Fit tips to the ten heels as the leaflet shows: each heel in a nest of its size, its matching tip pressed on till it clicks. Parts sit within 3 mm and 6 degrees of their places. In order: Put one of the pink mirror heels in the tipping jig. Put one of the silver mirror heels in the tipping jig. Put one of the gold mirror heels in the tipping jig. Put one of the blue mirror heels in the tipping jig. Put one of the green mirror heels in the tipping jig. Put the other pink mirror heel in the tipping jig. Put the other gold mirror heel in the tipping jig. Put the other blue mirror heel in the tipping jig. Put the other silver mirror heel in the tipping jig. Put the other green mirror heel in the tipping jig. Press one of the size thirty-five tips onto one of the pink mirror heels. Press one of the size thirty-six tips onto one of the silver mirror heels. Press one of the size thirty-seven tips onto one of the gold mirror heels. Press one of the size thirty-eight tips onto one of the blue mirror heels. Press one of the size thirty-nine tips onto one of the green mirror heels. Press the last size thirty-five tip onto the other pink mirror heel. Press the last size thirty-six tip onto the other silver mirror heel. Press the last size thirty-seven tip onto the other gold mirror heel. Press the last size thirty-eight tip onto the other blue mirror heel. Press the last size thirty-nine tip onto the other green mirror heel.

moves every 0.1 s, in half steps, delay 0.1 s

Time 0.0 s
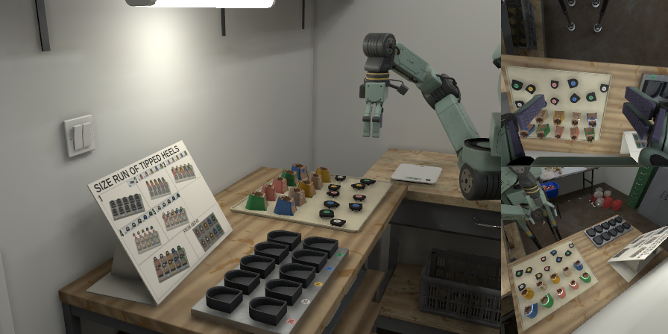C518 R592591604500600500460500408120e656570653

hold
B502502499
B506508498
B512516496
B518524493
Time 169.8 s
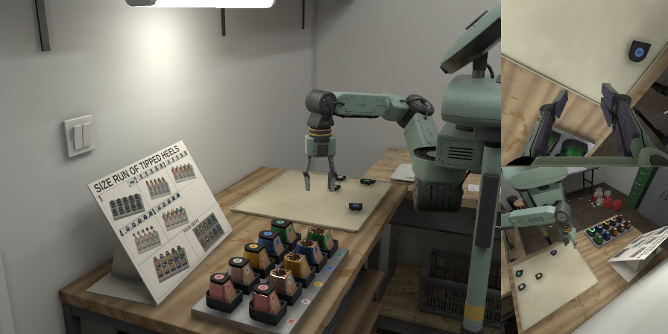C518 R553629606500600499600500495057e632585642

R540500616502576499500e576498482
R539500614502574499500
R539500614502576499500e553496481
R539500612502576499500e542504486
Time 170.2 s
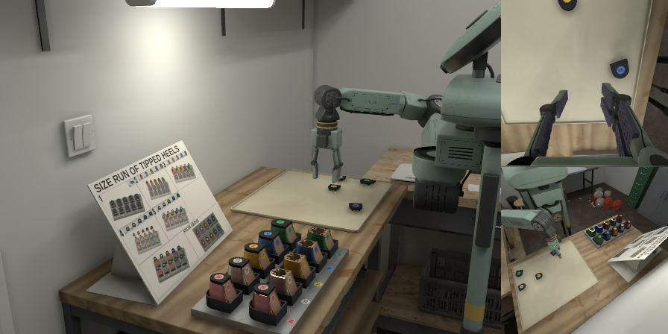C518 R562629630500600500583500444057e649585639

R539500614502574499500e530516496
R539500612502574499500e524510495
R539500614500576500500e517500493
R539500614502576499500e510490491
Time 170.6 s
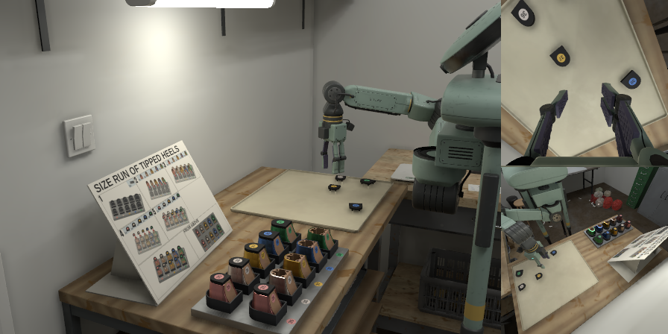C518 R570629653500600499542500409057e656587637

R540502616502576499500e501492496
R540504616502574499500
R541514619502568499500
R538526618502558499500
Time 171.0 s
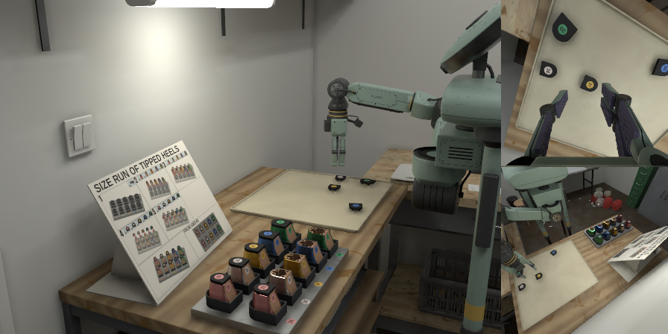C518 R579630677500600499489499401057e657586636

R530544596502538499500
R524558574502524499500
R512558540e496518509
R503548518
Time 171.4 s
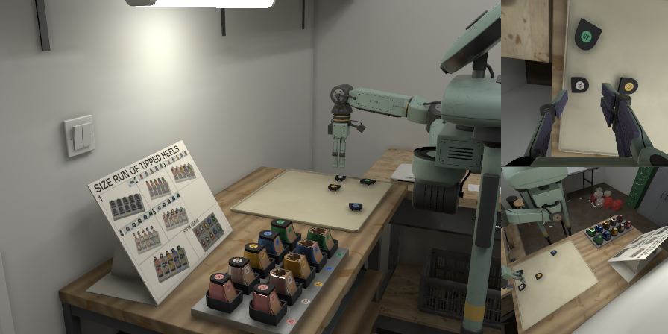C518 R585639695500600499464499407057e654589639

R499526502
R498512501502500499500
hold
hold
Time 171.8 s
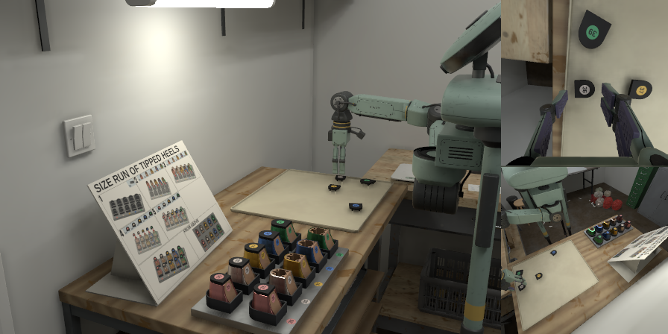C518 R585644696500600500464500407057e655591639

R500510500
R500520500
R500528500
R499526498500498500489
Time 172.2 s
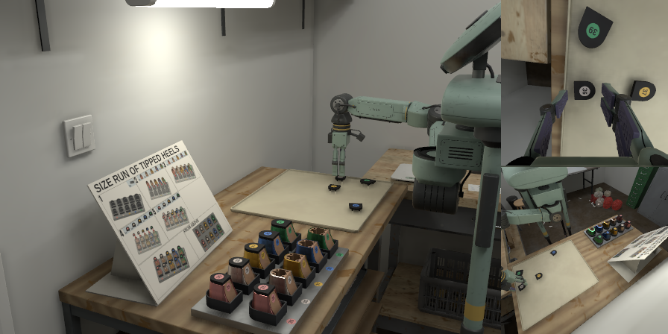C518 R585647696500600500464500407057e655592639

R499520498
R500514500
hold
hold
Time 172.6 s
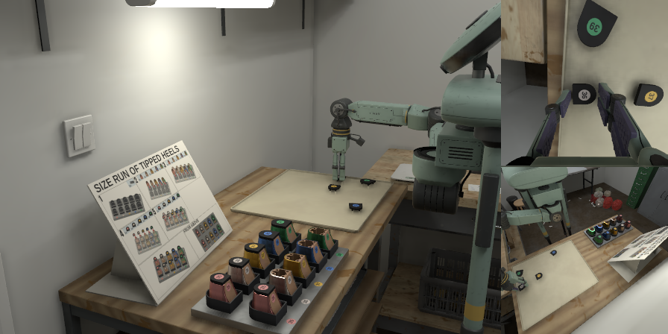C518 R585651696500600500465500406046e656594640

hold
R500500500500500500482
hold
hold
hold
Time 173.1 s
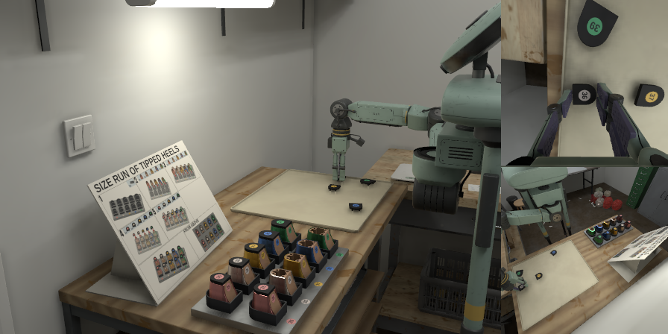C518 R585651696500600500465500406040e656594640

hold
hold
hold
hold
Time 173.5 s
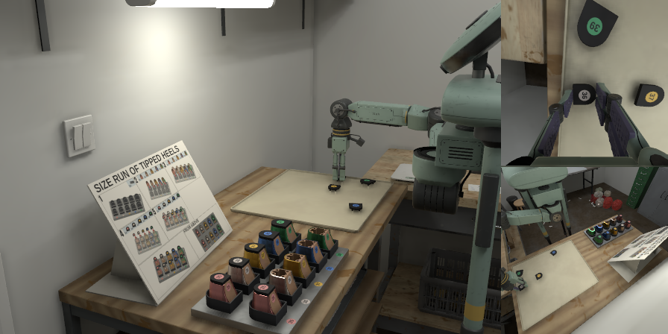C518 R585651696500600500465500406038e656594640

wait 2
R500476500
R499448496
R496418485500494500500
R489402468500486500500
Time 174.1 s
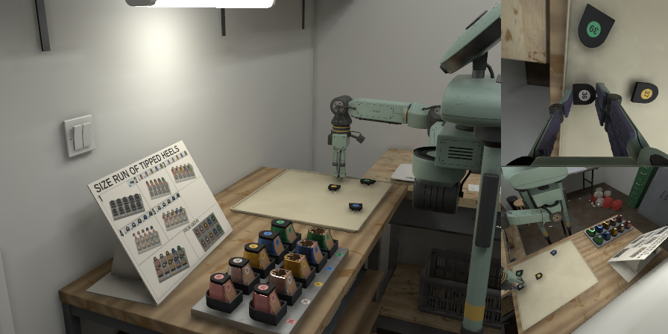C518 R585646696500600500465500406038e655592639

R479412435500468500500e504472486
R469434407500448500500e511484488
R466464397499434498500e514496492
R466484395498428499500
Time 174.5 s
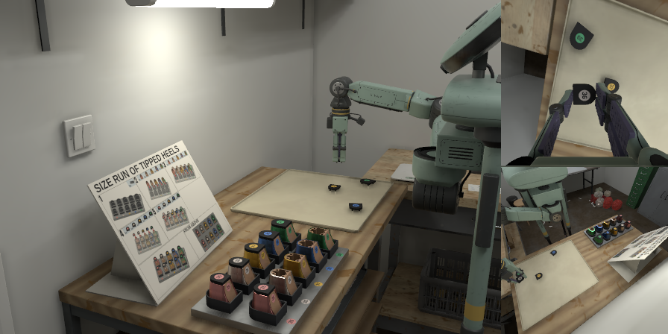C518 R581629684500600501486501401038e656585636

R466498395498426499500
R466500397498426501500
R466500397498424501500
R464502396496424501500
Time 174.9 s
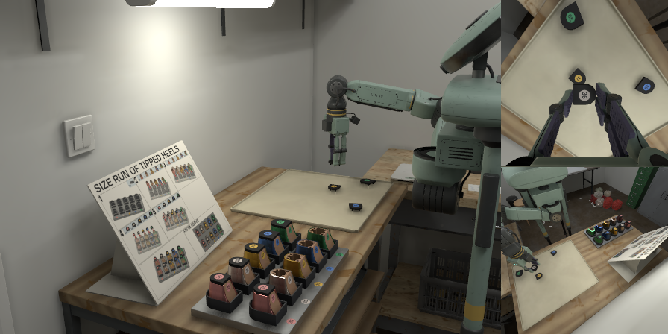C518 R574626662500600501537501407038e658585635

R464502396498424499500e478520519
R464502398498424499500
R466502397498424501500
R466502395498424501500
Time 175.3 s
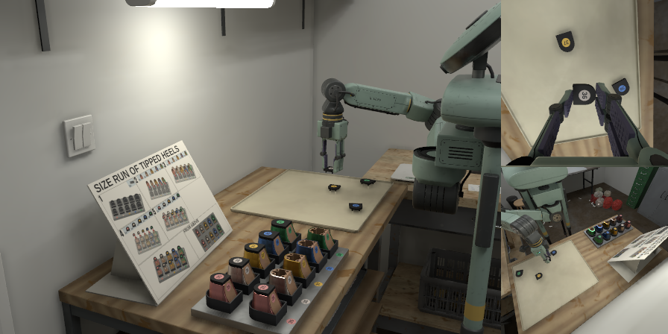C518 R567626641500600501580500440038e654588638

R466500395498424501500
R464500398498426499500
R463502394498424501500
R464502396498424501500e418512519
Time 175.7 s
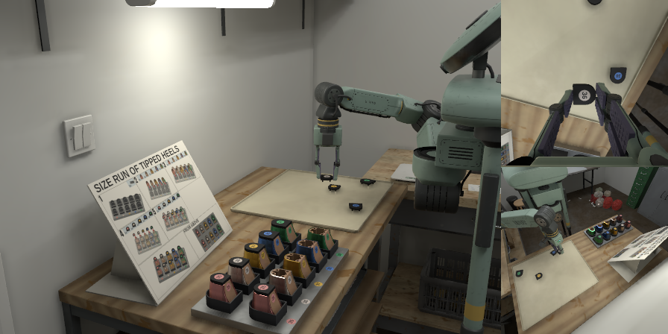C518 R560626620500600501599500489038e644589642

R466502397498426501500e411512515
R466500397498426501500e405506509
R466500397500426500500e398500500
R466500395498426501500e392500494
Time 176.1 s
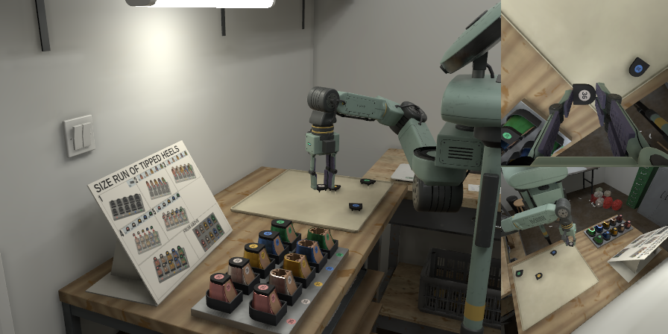C518 R552627599500600501591500542038e626591645

R464500398498426501500e390500486
R464500398498424501500e386502479
R467500399500426500500e385502469
R466500395498426501500
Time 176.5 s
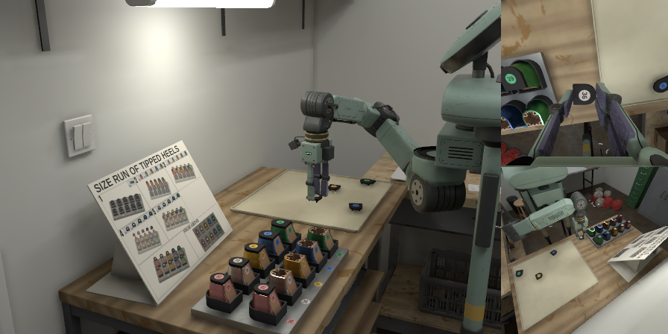C518 R545626577500600501556499583038e603590642

R466500395498426501500
R466500395498426501500
R464500398498426501500
R464500398498426501500
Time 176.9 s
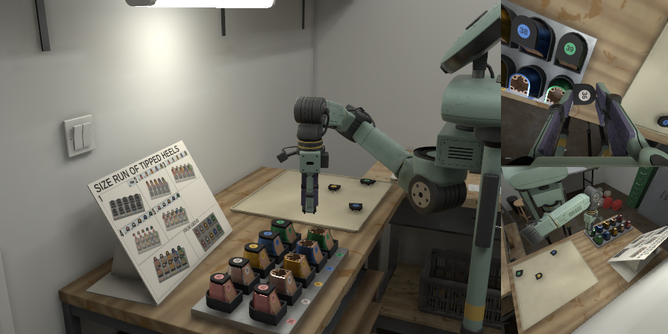C518 R538626556500600500506500600038e579590632

R466502397498426501500e404512421
R466502397499426502500e418502418
R464500398499424502500e427498413
R464498398499426502500e432504409
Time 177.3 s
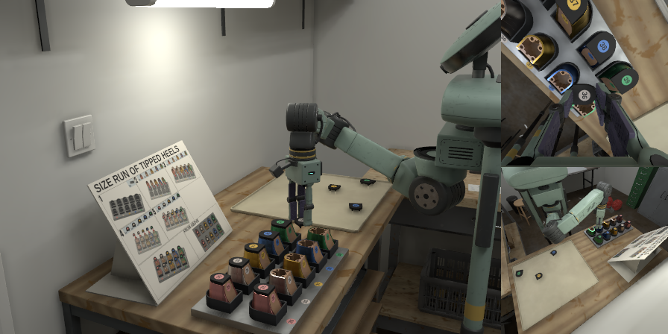C518 R531627534501600500454500589038e559591616

R462500390498432501500
R461502386498440501500
R463502392499456502500
R467500408499474502500
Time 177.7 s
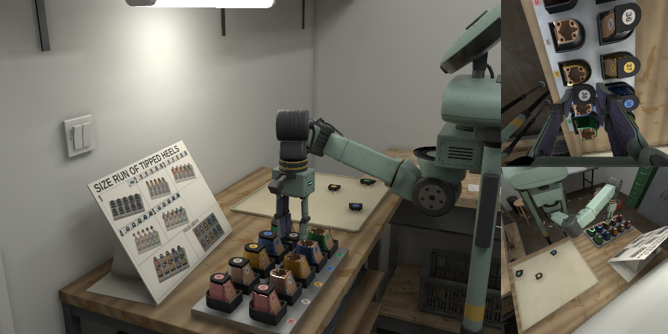C518 R524626512501600500417501556038e545592595

R474498431499490502500
R482500453
R489500478
R494500493
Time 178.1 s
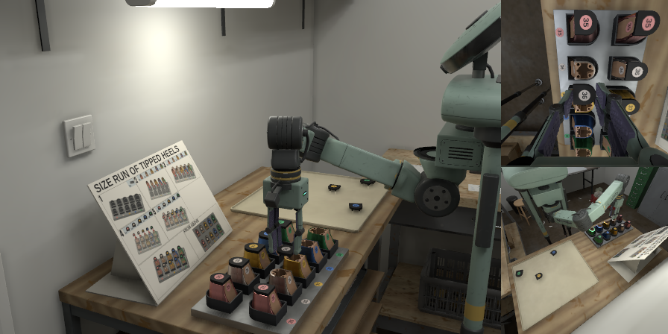C518 R519626496500600500411500546038e540591580

R498500501
R500500500500500500500
R499502498
R495506489
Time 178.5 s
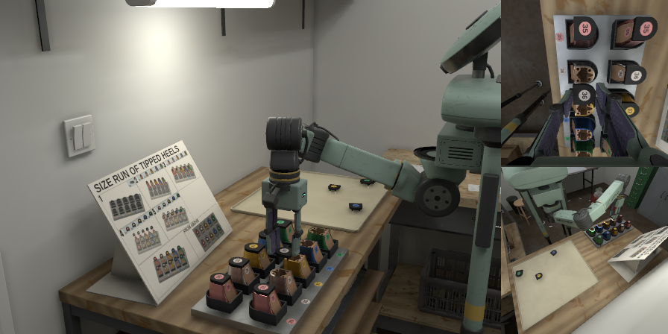C518 R518626495500600500411500546038e540591579

R488514481
R485520475
R486522475
R491520482
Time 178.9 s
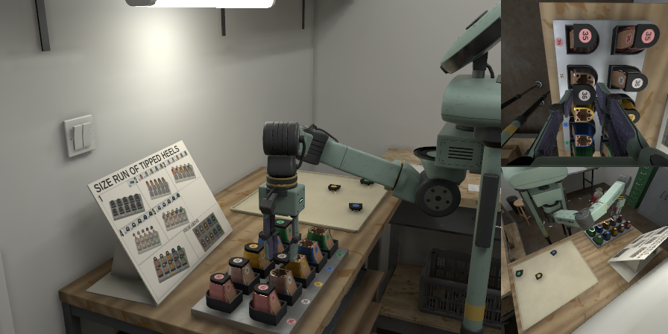C518 R516629492500600500411500546038e539592576

R496516493
R498512499
R500508500
R500506500
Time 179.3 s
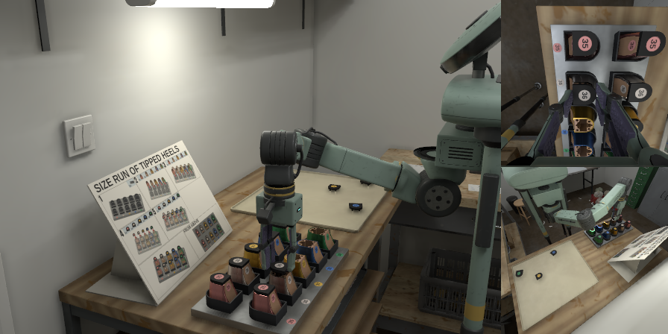C518 R515632490500600500411500546039e538594574

R500508500
R500516500
R500524500
R500532500501500498500
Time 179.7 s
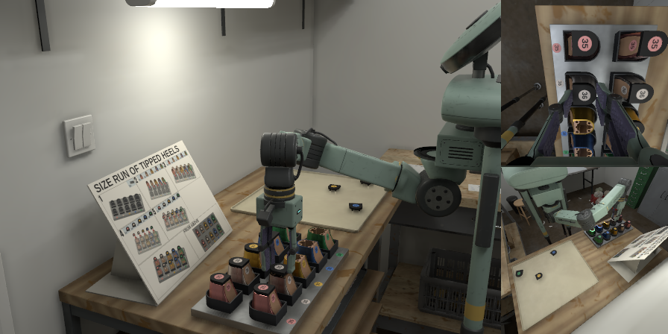C518 R515633490500600500411500546039e538594574

R500536500
R500536500
hold
hold
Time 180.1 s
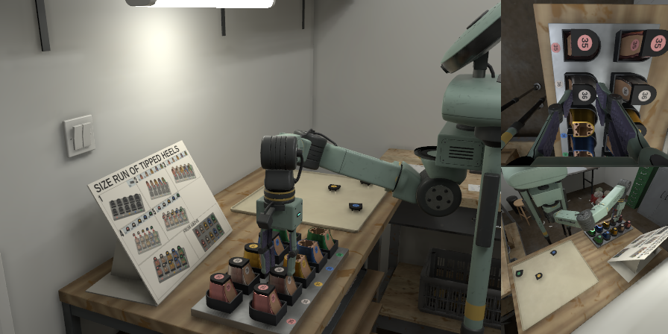C518 R515635490500600500411500546039e538595574

hold
R500516500
R500504500500500500500
R500502500
R500500500500500500516
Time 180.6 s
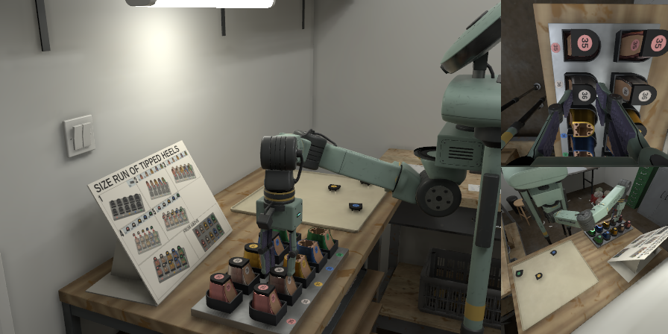C518 R515635490500600500411500546039e538595574

hold
hold
hold
hold
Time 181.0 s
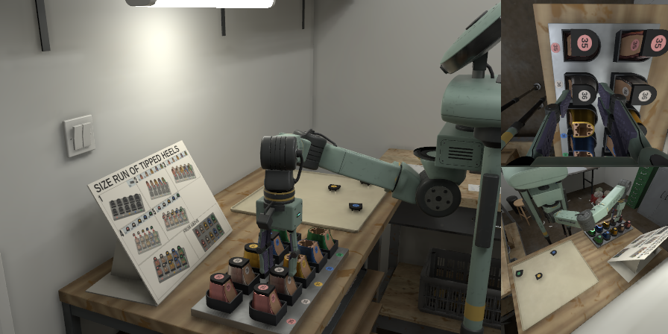C518 R515635490500600500411500546051e538595575

hold
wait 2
R504482513
R511466532
R521466567500496500500e515494560
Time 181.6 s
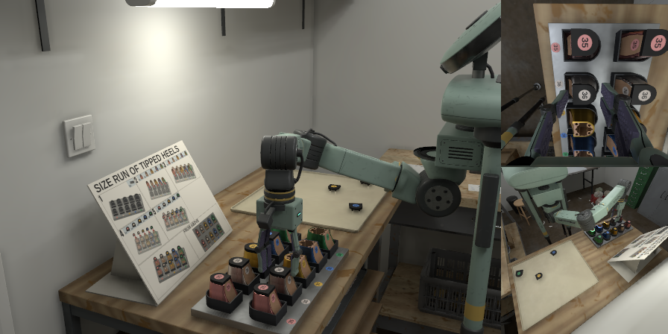C518 R515634490500600500411500546056e538594575

R532482595500492500504e524500591
R536494617499484498500e543488613
R541498628501476498500e556490621
R544500629501470498500e564498619
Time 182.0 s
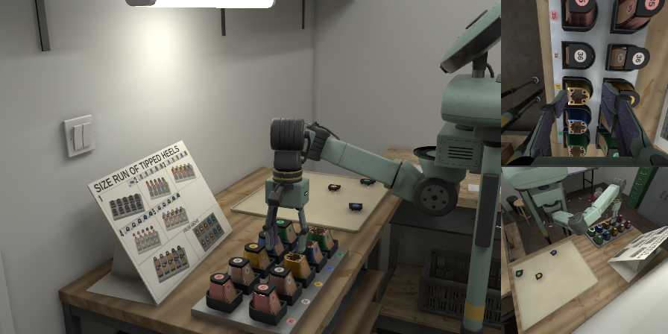C518 R521629508499600499409500541060e544592593

R544502629502464499500e576500618
R542502630502462499500e586498610
R542500631501462498500e599500607
R542500630501462498500e611494597
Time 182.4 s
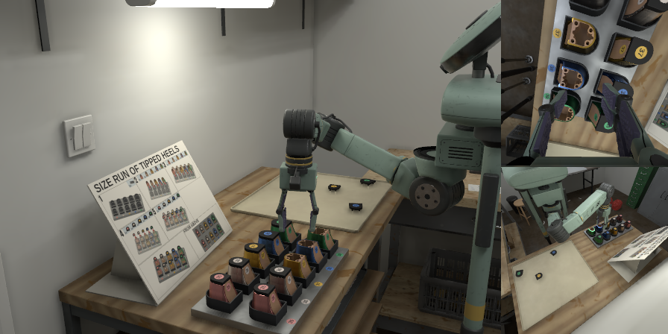C518 R530629535499600499402499518060e560592617

R544500629501462498500e617500589
R544500631501462498500e627500580
R544500629501462498500e635496565
R542500630502462499500e644492552
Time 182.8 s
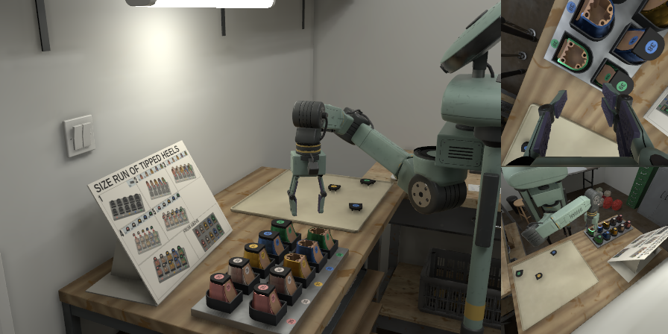C518 R539629561499600499400499491060e584592636

R542500630502462499500e644494537
R542500630501464498500e638496525
R541500628501464498500e631498512
R542500630502462499500e626500503
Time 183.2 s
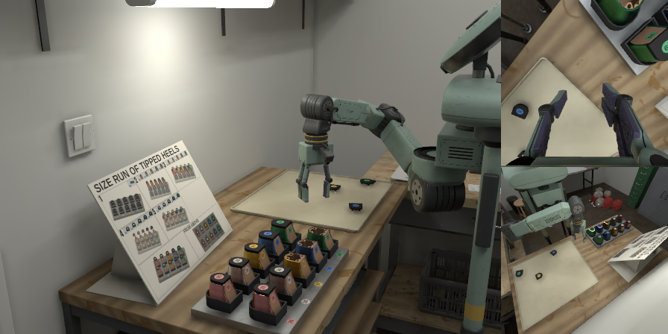C518 R547629588500600499406499465060e614592645

R544500631502462499500e617502495
R544500629502464499500e604496487
R542500630502464499500e591496482
R542500630502462499500e579490477
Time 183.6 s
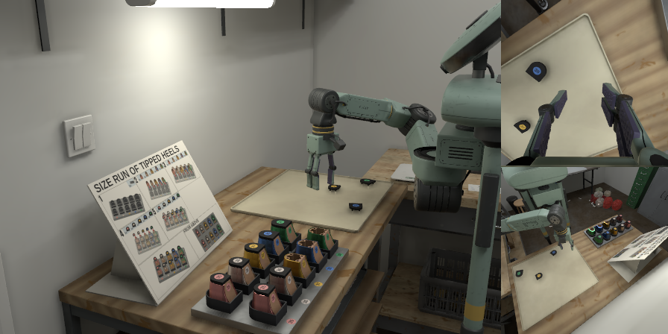C518 R556629614500600499419499442060e638592644

R542502630502462499500e561500482
R542502631502462499500e553498483
R542504630502464499500e538502487
R540514626502468499500e526518497
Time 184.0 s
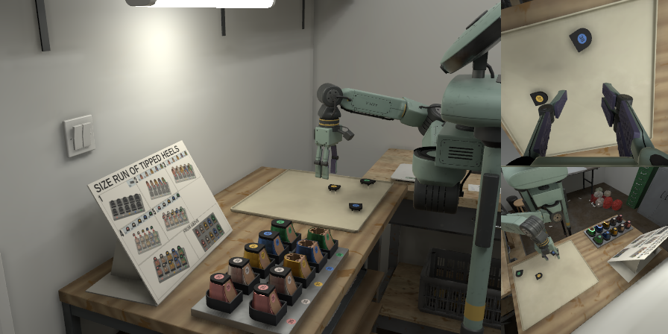C518 R565629641500600499438499422060e652592641

R536528619502470499500e516534506
R531548599502478499500
R522558571502488499500
R512556540
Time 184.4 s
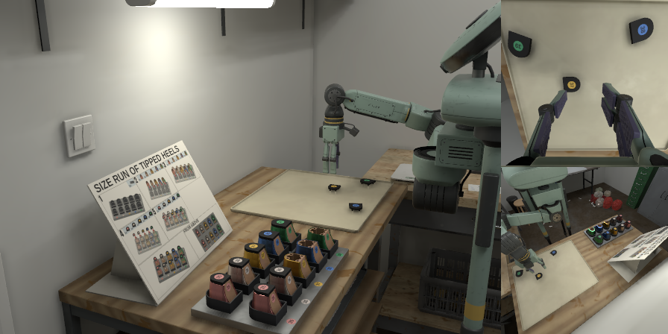C518 R573635664500600499455499411060e656598641

R503546518
R499526504
R498512501502500501500
hold
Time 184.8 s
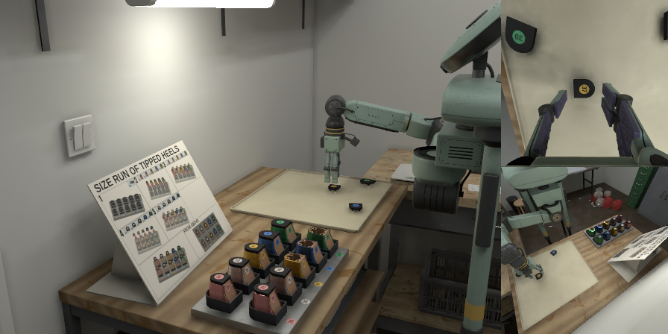C518 R575644670500600499457499410060e658603642

R500500500
R500500500
R500510500
R500520500
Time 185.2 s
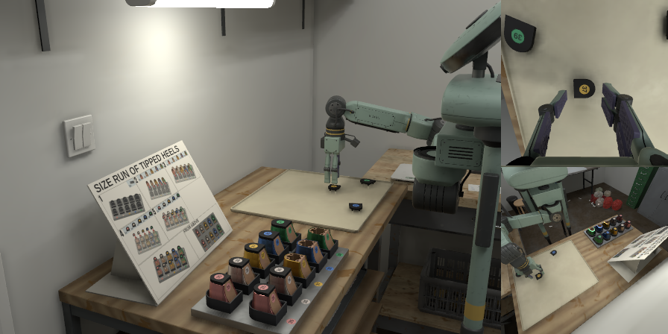C518 R575644670500600500457500410060e658603642

R502528499
R502528499500498500489
R500522500
R500514500
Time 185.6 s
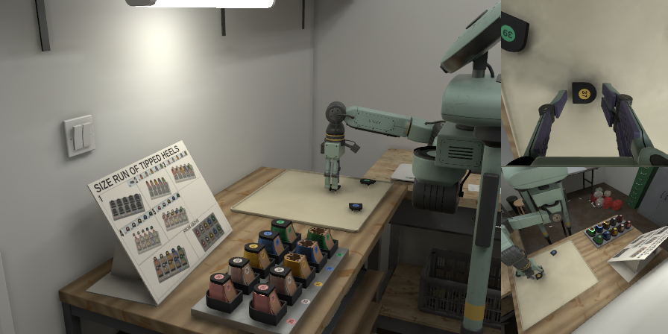C518 R575650670500600500457500409057e659606642

hold
hold
hold
R500500500500500500482
hold
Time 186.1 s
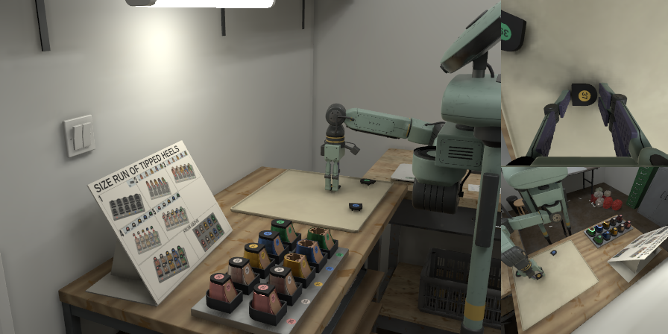C518 R575651670500600500458500409049e659607642

hold
hold
hold
hold
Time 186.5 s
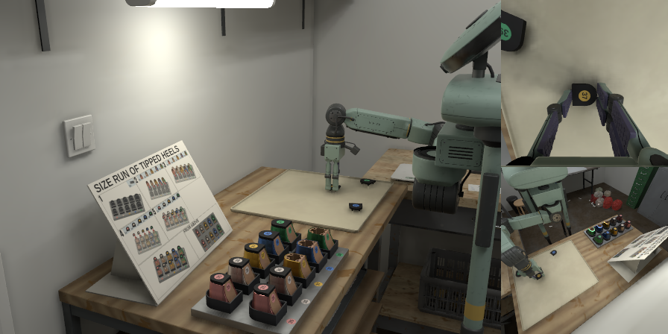C518 R575651670500600500458500409042e659607642

hold
hold
R500474500
R499446496500502500500
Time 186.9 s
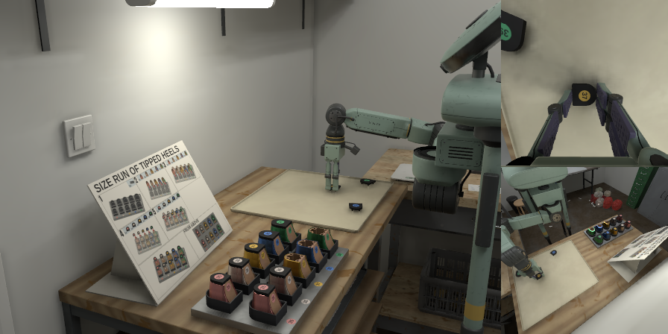C518 R575651670500600500457500409040e659607642

R494414481500506500500
R486400460499510498500
R476408426499520498500
R468434395500532500500e486444487
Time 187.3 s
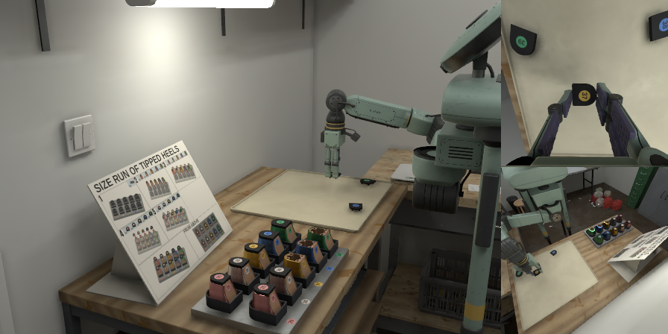C518 R574636666500600500454500411040e657599641

R462468376498540501500e487448485
R460488368498542501500e482450487
R459498364498544501500e470464496
R459500364498544501500e457482508
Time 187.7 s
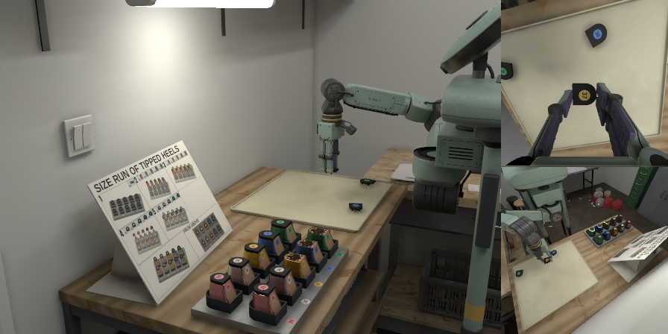C518 R566626642500600501433501426040e654587638

R459502364496544501500e445486512
R459502366496542501500e432484511
R459502364498544501500e416486512
R459502364498544501500e399494512
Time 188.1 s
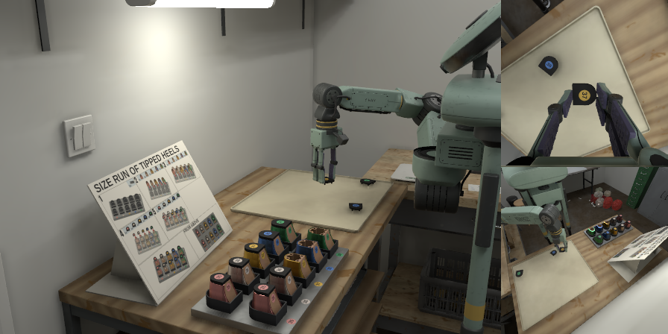C518 R558626614500600501413501450040e643582639

R458502362498544501500e386494508
R459502366498544501500e372504504
R458502362498544501500e360502492
R457502367498542501500e353510480
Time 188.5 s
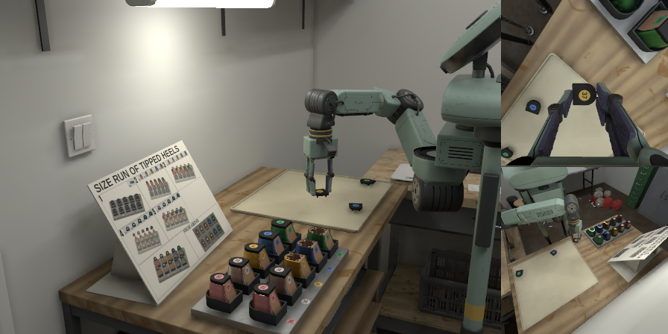C518 R549626586501600501402501480040e619580641

R459500364499544502500e350506464
R459500364499544502500e346514449
R459500364498544501500e353512432
R459502364498542501500e368504417
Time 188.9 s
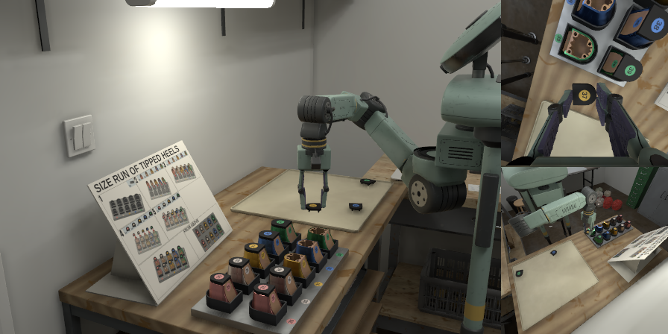C518 R541626559500600501401500511040e588581633

R459502364499542502500e379504406
R460500368499538502500e394502401
R463502380498528501500e403518403
R467502399499516502500e428514417
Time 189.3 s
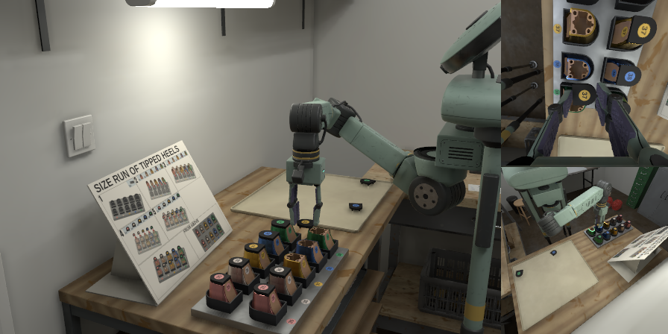C518 R533626531501600501408500539040e562582614

R476502424499508502500
R482500445
R490500472
hold
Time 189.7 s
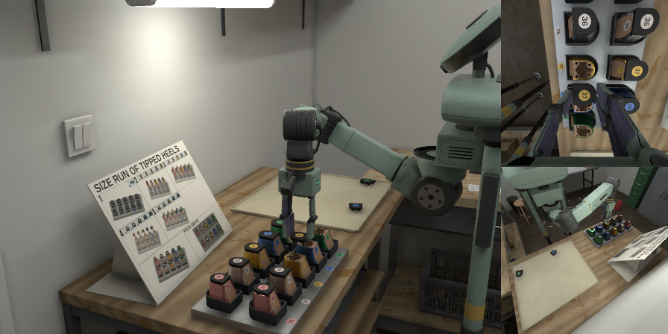C518 R528626514500600501411500546040e551582599

R498502501498500501500
hold
R498502499
R495506489
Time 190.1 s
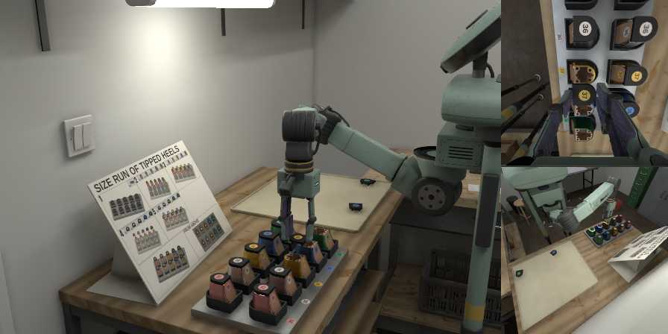C518 R527627513500600500411500546040e551583598

R489512478
R486518473
R486520475
R491520482
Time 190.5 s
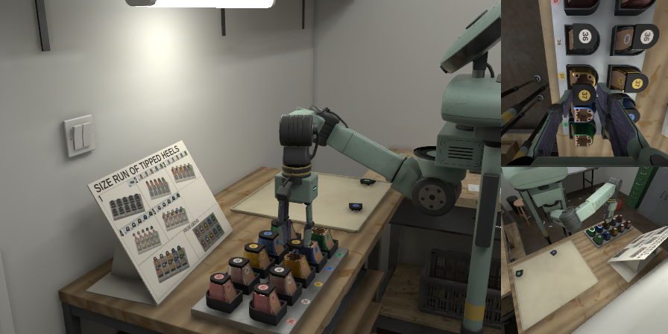C518 R525629509500600500411500546040e549583595

R495516491
R499512498
R500508500
R500506500
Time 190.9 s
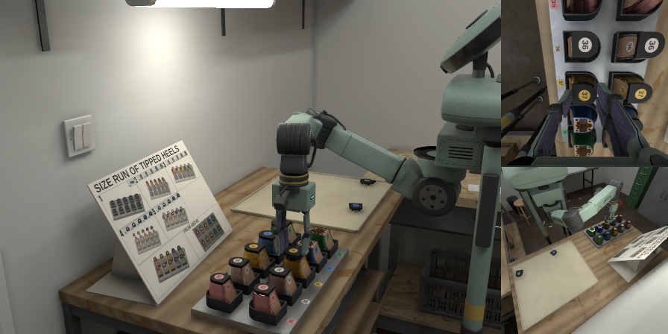C518 R524632507500600500411500546041e547585593

R500506500
R500516500
R500524500
R500530500501498498500
